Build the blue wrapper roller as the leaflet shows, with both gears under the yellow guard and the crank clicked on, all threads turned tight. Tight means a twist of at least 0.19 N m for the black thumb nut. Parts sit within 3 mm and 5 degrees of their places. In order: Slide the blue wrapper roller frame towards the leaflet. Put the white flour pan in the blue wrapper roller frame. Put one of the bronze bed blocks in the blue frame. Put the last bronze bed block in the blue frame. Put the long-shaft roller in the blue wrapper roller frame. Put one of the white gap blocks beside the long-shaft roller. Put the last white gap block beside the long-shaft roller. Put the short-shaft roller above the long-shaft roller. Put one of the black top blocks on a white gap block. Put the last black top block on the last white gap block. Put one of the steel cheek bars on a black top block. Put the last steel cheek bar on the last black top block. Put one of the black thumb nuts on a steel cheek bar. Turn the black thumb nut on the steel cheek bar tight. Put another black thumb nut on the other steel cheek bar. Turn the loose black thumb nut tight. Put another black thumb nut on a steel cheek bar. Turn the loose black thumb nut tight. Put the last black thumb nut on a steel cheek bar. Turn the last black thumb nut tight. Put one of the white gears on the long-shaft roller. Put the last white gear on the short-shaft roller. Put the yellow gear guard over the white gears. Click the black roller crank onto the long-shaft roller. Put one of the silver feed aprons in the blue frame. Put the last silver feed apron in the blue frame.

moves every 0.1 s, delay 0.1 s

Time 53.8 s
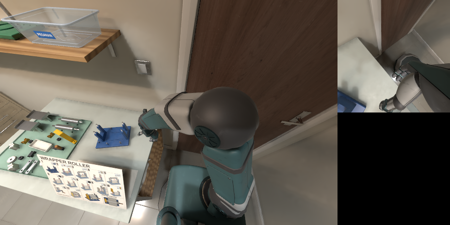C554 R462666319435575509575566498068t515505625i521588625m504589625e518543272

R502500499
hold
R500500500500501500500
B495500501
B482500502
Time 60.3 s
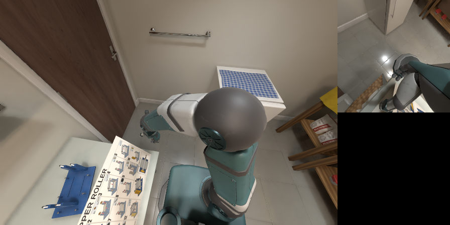C554 R463666318435575509575566497068t515505625i521588625m504589625e521542274

B425498499
B427499498
B429499497
B433499497
B436499498
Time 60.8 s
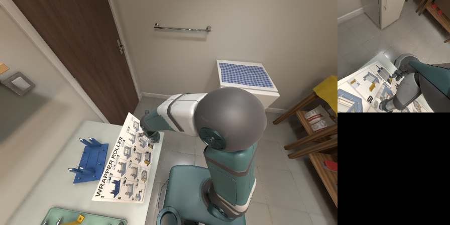C554 R463666318435575509575566497068t515505625i521588625m504589625e520542274

B441499497
B446499497
B452499498
B459499498
B466499497
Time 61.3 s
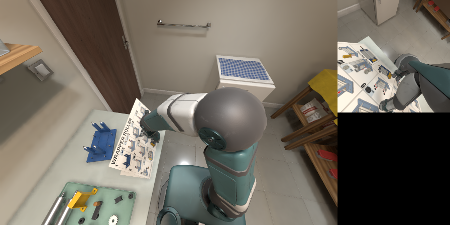C554 R463666318435575510575566497068t515505625i521588625m504589625e520542273

B474499497
B481499497
B489499498
hold
hold
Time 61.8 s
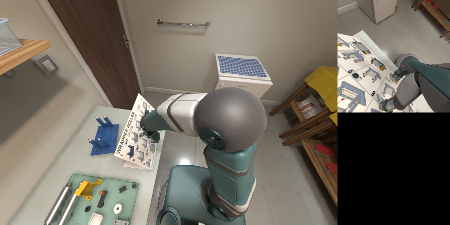C554 R463666318435575510575566497068t515505625i521588625m504589625e520542271

B499499502
B497499503
B496499502
B495499501
B494499500
